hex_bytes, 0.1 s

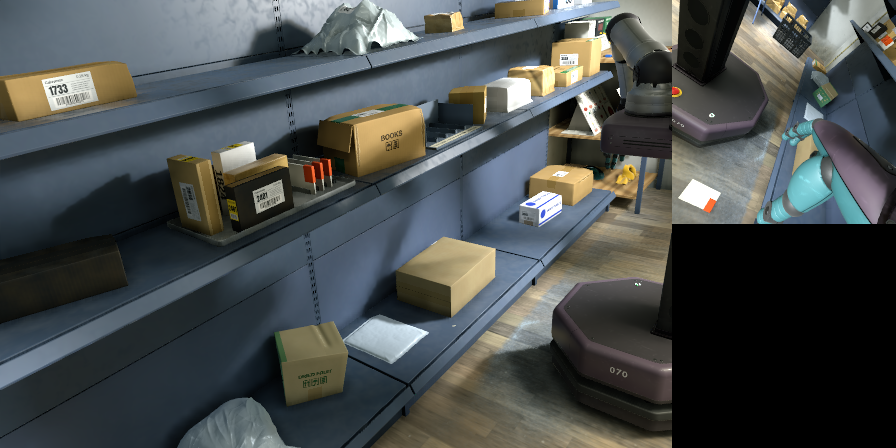R 978 640 1866, -3 100 2, -72 -1 -69, 95, tips 15 -8 124, 24 102 125, 7 102 125, -9 40 66, -21 39 60. Base. Camera 1258, -4 39 92, 99 10 0

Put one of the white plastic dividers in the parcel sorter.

8037FC80180080080004F8008008008008008008008008008008008008008008007FC7C2801
